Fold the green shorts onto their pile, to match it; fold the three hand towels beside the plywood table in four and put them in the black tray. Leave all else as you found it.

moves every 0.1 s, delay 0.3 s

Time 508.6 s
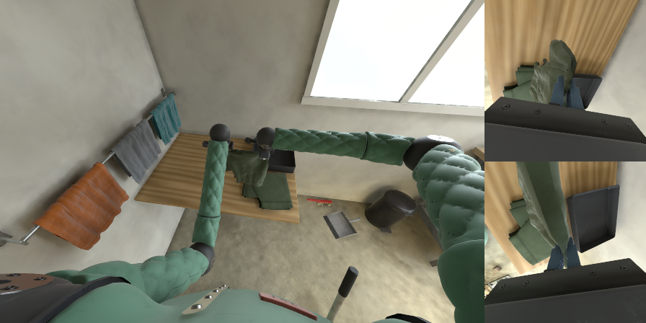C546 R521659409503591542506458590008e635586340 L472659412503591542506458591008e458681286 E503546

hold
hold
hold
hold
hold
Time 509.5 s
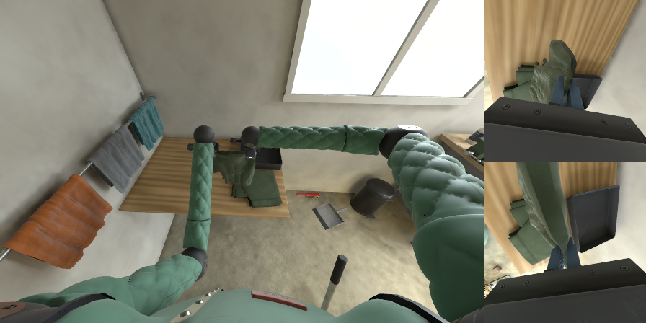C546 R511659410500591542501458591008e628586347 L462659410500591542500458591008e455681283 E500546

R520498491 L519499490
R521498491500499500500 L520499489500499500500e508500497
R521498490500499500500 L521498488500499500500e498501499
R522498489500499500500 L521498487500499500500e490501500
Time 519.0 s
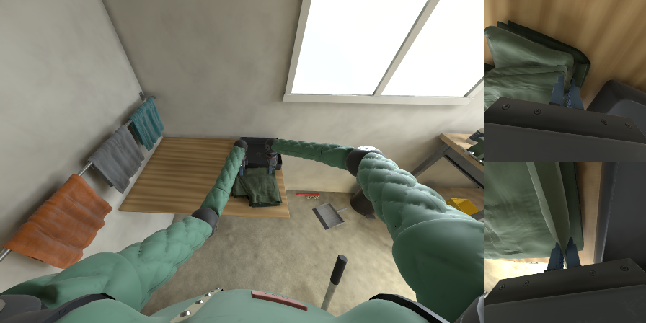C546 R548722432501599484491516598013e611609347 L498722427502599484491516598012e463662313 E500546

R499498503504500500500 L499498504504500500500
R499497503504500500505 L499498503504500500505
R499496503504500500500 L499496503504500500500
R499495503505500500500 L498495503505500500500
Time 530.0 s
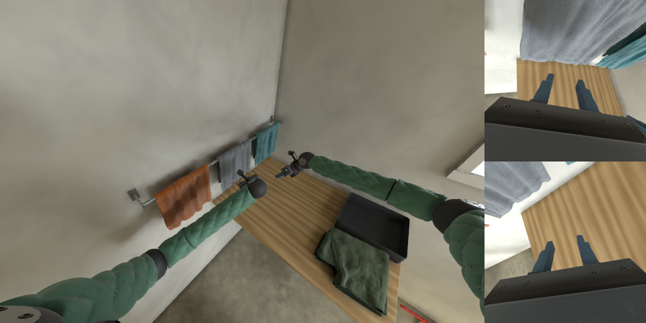C538 R556674435451580535577522560044e654604313 L503665415474556578585475546044e415673308 E509537

R490487506498508511500e492508504 L492487497496504519500
R490486507497505513503e490509505 L492488497496504518500
R490486507496504514500 L492487498497504518500
R490487506496503513500 L493488497497504517500
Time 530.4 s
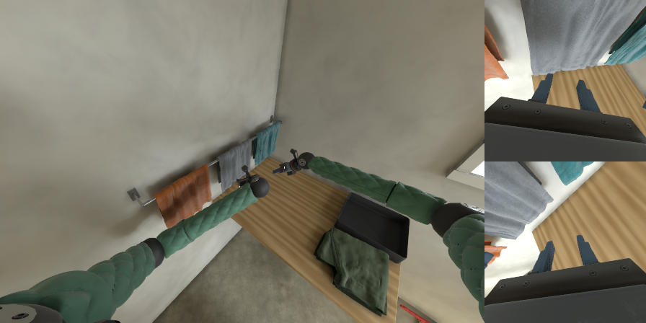C538 R552668439445571544582536545044e653607312 L500660413463551578591505540047e411666317 E509537

R492490503498502508500 L495492498498502511500
R496495500499501503500 L497497498499501504500
R498497499
hold
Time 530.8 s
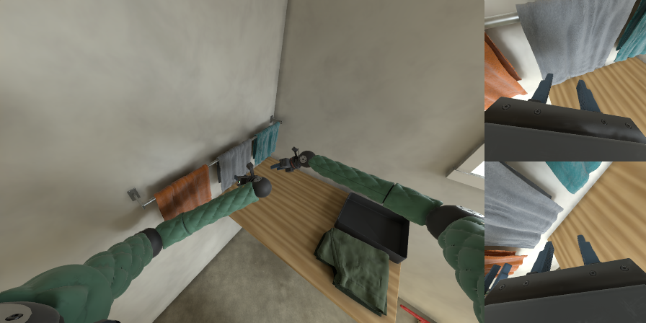C538 R548664442435563543576553538047e651611312 L497656413455544578589530534047e408660322 E509537

hold
hold
hold
hold
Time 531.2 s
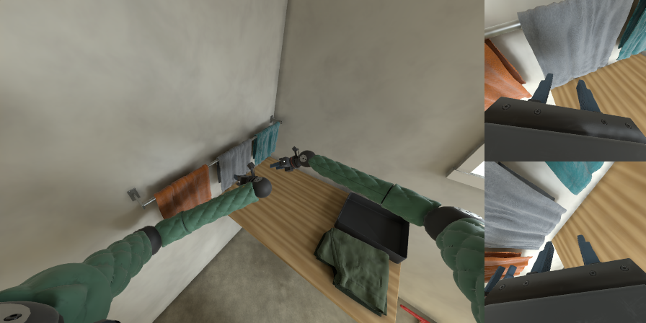C538 R548663442434562543576554537047e651611312 L497655413455544577589532534047e408660323 E509537

R498499499 L499499500
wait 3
Le506504498
Le514515488
Le521524478
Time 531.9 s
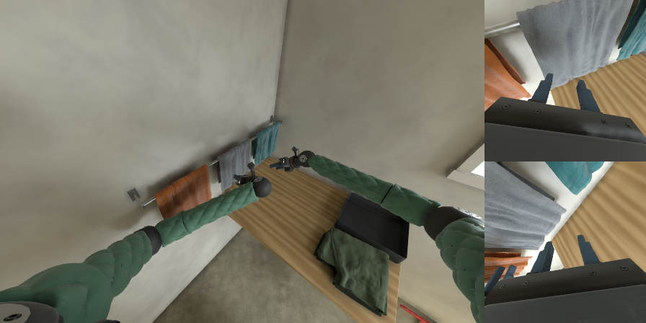C538 R548664442435562543576554537047e651611312 L497656413455544577589532534047e408660323 E509537

L499499498e525526474
Le527525474
Le529524473
R498498499 Le532523472
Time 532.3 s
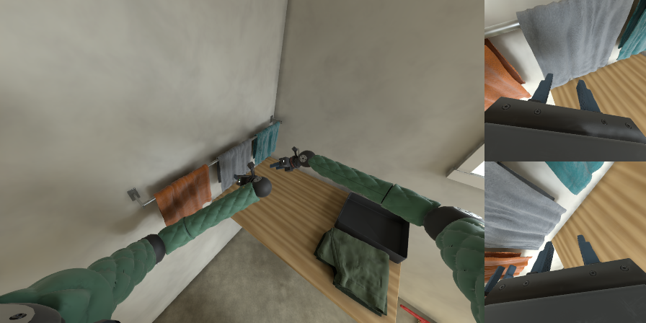C538 R548663442435562543576554537047e651611312 L497655413455544577589532534047e415669314 E509537

Le533520472
Le534518473
Le537517473
Le538515474
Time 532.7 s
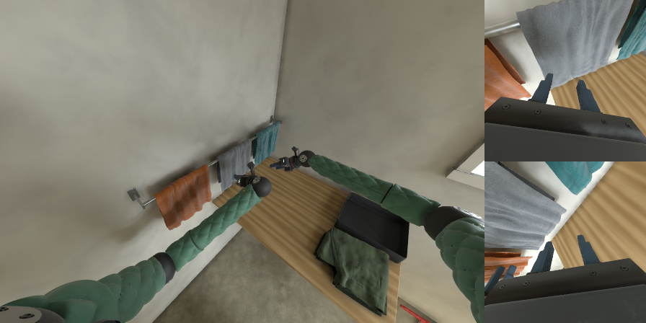C538 R548663442434562543576554537047e651611312 L497655413455544577589532534047e423677305 E509537

Le537512476
Le526506485
hold
hold
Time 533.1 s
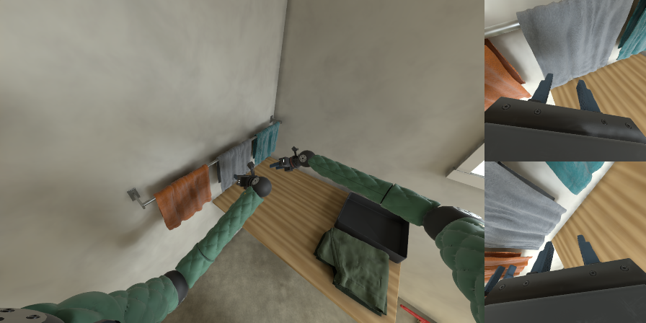C538 R547663442435562543576554537047e651611312 L496655413455544577589532534047e437684292 E509537

hold
hold
R497496500499500502500 L498497499500501503500
R496493502498501505500 L497495498499501507500
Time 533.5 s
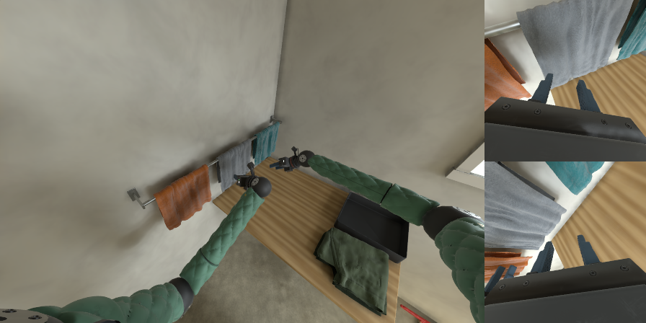C538 R547663442435562543576554537047e651611312 L496656413455544577589532534047e443687287 E509537

R494492503498501507500 L496494499498502509500
R493491504498502508500 L497493499498502510500
R491490504497502509500 L496493499498503512500
R491488505496502511500 L495492499498503514500
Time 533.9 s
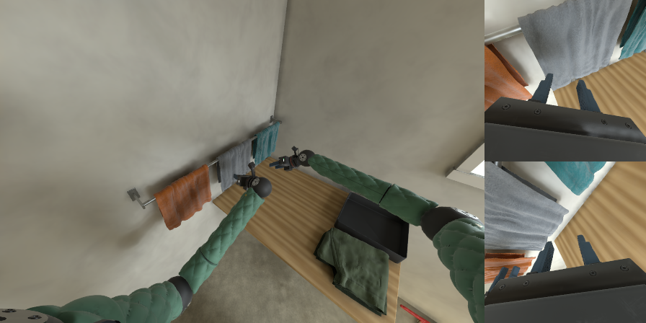C538 R546662444431559542572560535047e649613313 L496654413452541578586540532047e441686289 E509537

R490488506496502511500 L495491499497503514500
R490488506496502512500 L496491498497503515500
R490486507496503512500 L495491498497504516500
R490486506496503512500 L495491499497504516500e484491517
